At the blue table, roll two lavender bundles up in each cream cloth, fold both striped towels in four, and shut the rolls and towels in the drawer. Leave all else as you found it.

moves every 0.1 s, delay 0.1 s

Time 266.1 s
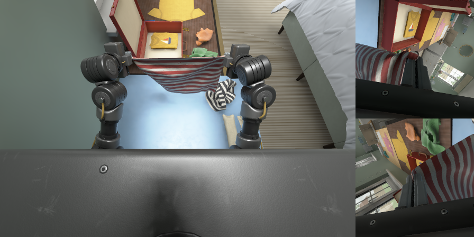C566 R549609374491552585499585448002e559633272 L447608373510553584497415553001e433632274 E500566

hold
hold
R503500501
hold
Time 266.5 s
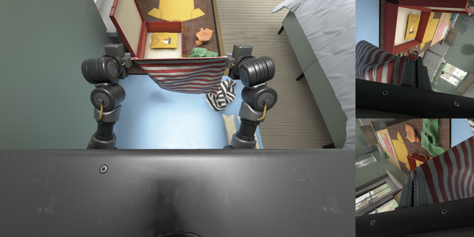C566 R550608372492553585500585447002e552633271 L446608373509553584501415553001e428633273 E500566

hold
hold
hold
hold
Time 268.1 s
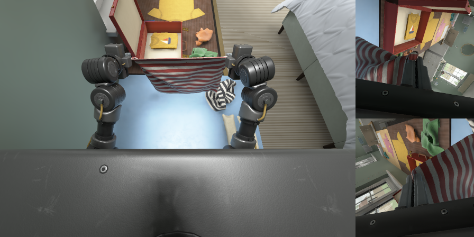C566 R550608372492552585500585447002e552633271 L446608373509553584501415553001e428633273 E500566

hold
hold
hold
hold
hold
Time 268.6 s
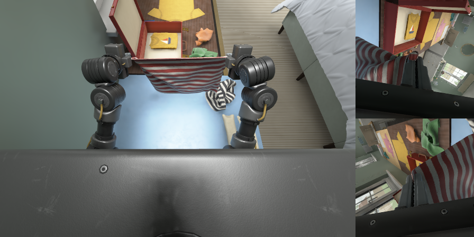C566 R550608372492552585500585447002e551633271 L446608373509553584501415553001e428633273 E500566

hold
hold
R498506489496502500500 L494506488496498498500
R493512477492504501500 L491512476492497495500
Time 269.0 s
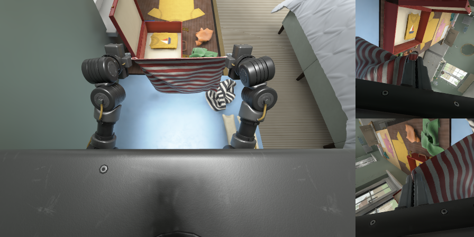C566 R549609371493554584499584446002e553633271 L446609372509554583499416555001e427633273 E500566

R491516469490505500500 L490516470490496494500
R491517469490504501500 L491516469490496494500
R493518472490502500500 L491517472491497497500e486504484
R492520474490501500500 L492520473491499498500e490504483
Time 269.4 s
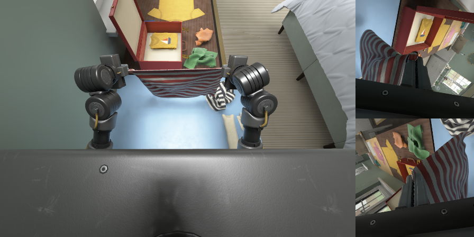C566 R546614361496563577496577437002e559634268 L443615362510563577491423564001e425634268 E500566

R493521475491500500500 L492521475491500500500e491503483
R496522475491500500500 L495521475491501500500e496503482
R498522475492500500500 L496520474491501500500
R498521475492500500500 L497520474491501500500
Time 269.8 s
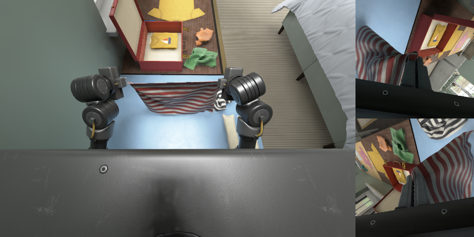C566 R544622350497572569496569428002e555636260 L441623351511571569491431572001e423636260 E500566

R498522475491499500500 L496521475491500501500
R497522475491499500500 L496522476492500501500
R498523476492500500500 L497523476492501500500
R500523476492500500500 L499523475492501500500
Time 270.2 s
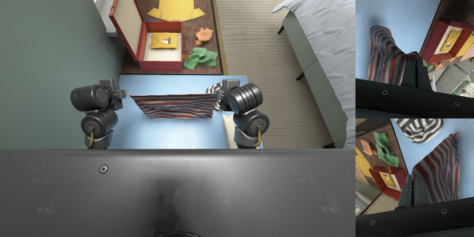C566 R543631340496579561497561420002e553637251 L440631341512579560492440580001e422637252 E500566

R502523475492499500500 L500522474492501500500
R501523475492499500500 L499522475492501501500
R500523475492500500500 L499522475492501500500
R499523475491500500500 L498522475491500500500
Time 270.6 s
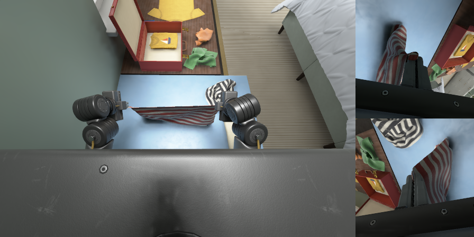C566 R543640331496585552497552415002e552637241 L440640331513585552494449586001e422637243 E500566

R500523476491500500500 L499522475491500500500
R500523475492500500500 L499522475492501501500
R501524475492500500500 L499523475492501501500
R501523475492499500500 L499522474492501500500
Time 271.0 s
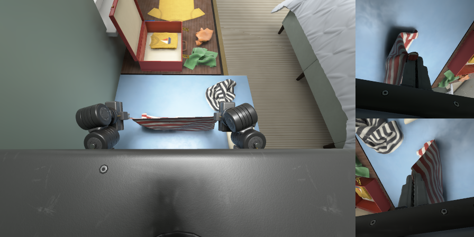C566 R543649320496591542497542409002e553637232 L440649321513590542495459591001e422637234 E500566

R500523475492499500500 L499522474492501500500
R500521476492500500500 L499521476492500500500
R500514484 L498514485495500501500
R501506494497500500500
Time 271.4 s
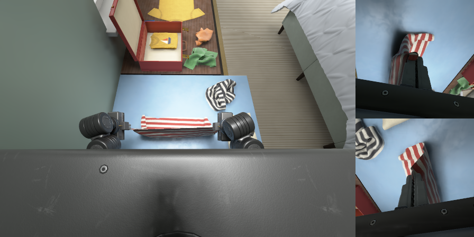C566 R543657311495594532498532405002e553636224 L440658312514594532496468595001e423636226 E500566

hold
hold
R500501501500500500500 L499500500
hold
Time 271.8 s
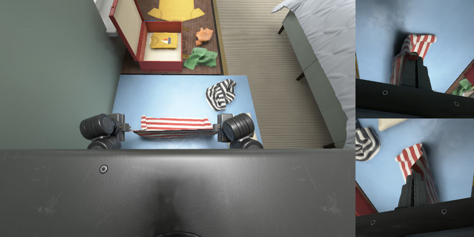C566 R543658310495595531498531405002e553635223 L440658311514594531497469595001e423636225 E500566

hold
hold
hold
hold
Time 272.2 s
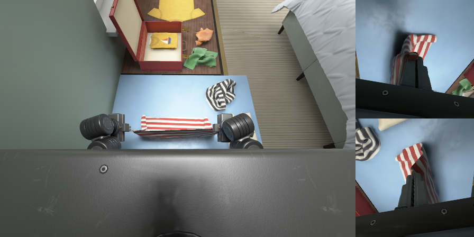C566 R543658310495595531498531405002e553635223 L440658311514594532497469595001e423636225 E500566

hold
hold
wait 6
R501487511504500500500 L500487511503496497500
R501474522509501500500e496503517 L501473522507492494500
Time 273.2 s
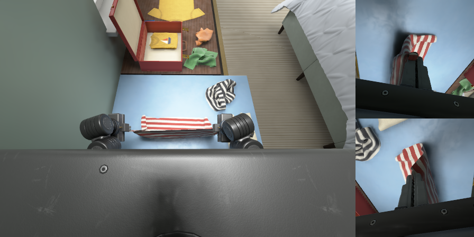C566 R543658311495595532498532405002e553636224 L440658311514594532496469595001e424636226 E500566

R501467528511501500500e496503522 L501466529509490492500
R501467529511501500500e499503524 L502467529510490492500
R502466529511500500500 L502466528510490492500
R502466528511500500500 L502465527510490492500
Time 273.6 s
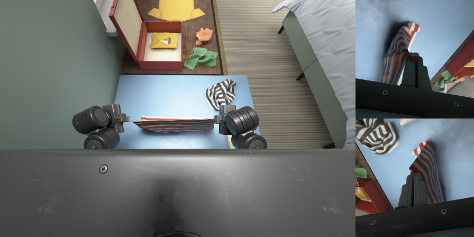C566 R543647320496590544497543410002e551637230 L440647321518588544482459590001e427637233 E500566

R501466527512501500500 L502465527510490491500
R501467528512501500500 L502467528510490491500
R501469528510500500500 L502469528509490492500
R501469528509500500500 L502469528508490493500
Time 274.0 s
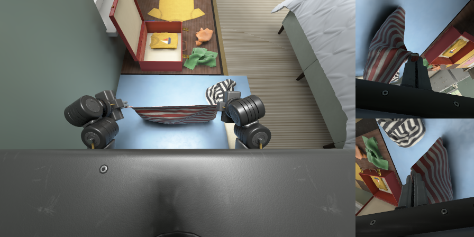C566 R544633331496582557496557418002e552637242 L441633332522579558465451580001e432638243 E500566

R500470527509501500500 L501470528508489493500
R500470527509501500500 L501470527508489493500
R501471527509500500500 L502471527508490492500
R501471527509500500500 L503470527508490492500
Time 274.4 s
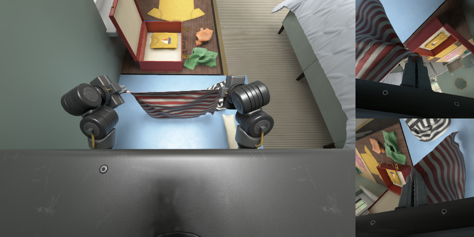C566 R544620342497574567496567426002e552637255 L442621343519570569449447568001e433637254 E500566

R501471527509500500500e499494529 L502471527507490493500
R501472526509500500500 L501473525507491494500
R500481517 L501482516505494495500
L500492506
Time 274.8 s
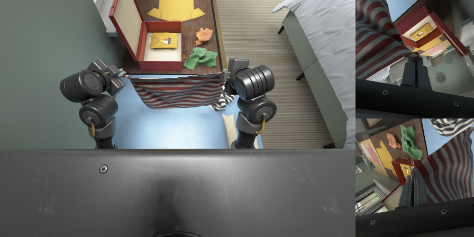C566 R544609353497566575496575434002e551634267 L442609354516561578435447554001e434635264 E500566

hold
hold
hold
hold
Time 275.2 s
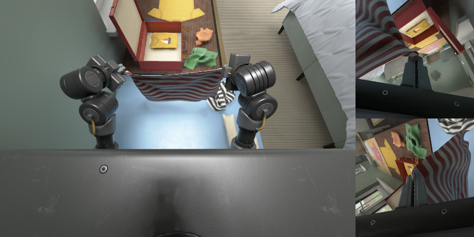C566 R544607355497564577496577436002e552634269 L443607356515558580432447552001e435635266 E500566

hold
R500501501 L500501501
L500501500
R500500500
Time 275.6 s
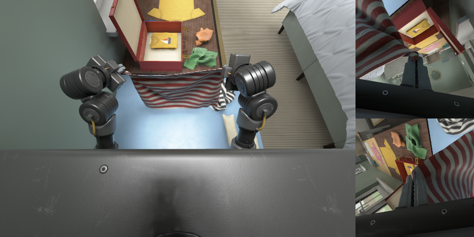C566 R544607355497564577496576436002e552634269 L443607356515559580433447552001e435635265 E500566

hold
hold
hold
hold
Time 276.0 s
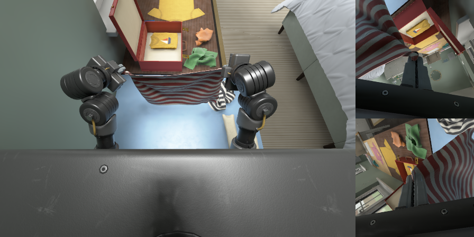C566 R544607355497564577496576436002e552634269 L443607356515559580433447552001e435635265 E500566

hold
hold
hold
hold
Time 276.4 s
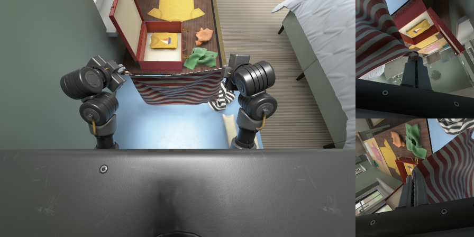C566 R544607355497564577496576436002e552634269 L443607356515559580433447552001e435635265 E500566

hold
hold
hold
hold
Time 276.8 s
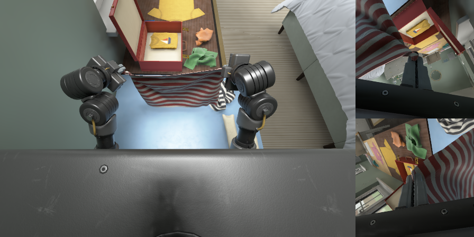C566 R544607355497564577496576436002e552634269 L443607356515559580433447552001e435635265 E500566

hold
hold
hold
hold
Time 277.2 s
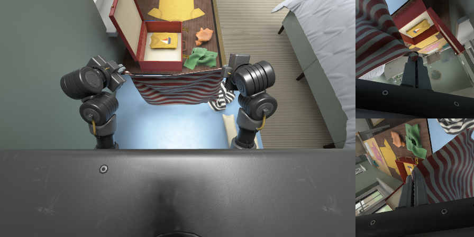C566 R544607355497564577496576436002e552634269 L443607356515559580433447552001e435635265 E500566

hold
hold
hold
hold
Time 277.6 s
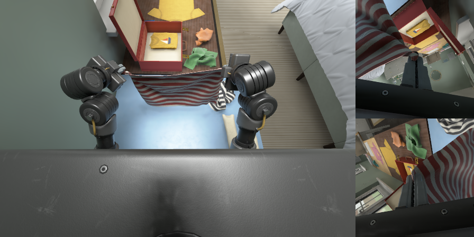C566 R544607355497564577496576436002e552634269 L443607356515559580433447552001e435635265 E500566

hold
hold
hold
hold
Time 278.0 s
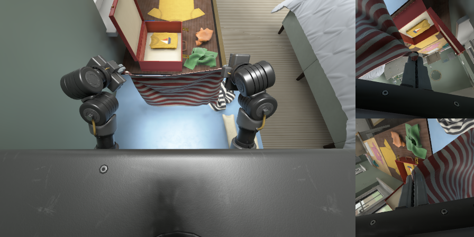C566 R544607355497564577496576436002e552634269 L443607356515559580433447552001e435635265 E500566

hold
hold
hold
hold
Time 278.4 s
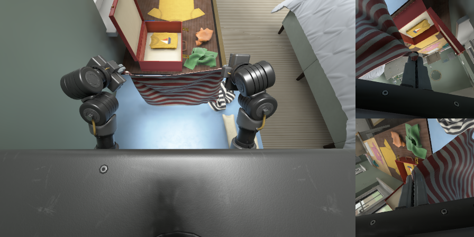C566 R544607355497564577496576436002e552634269 L443607356515559580433447552001e435635265 E500566

hold
hold
hold
hold
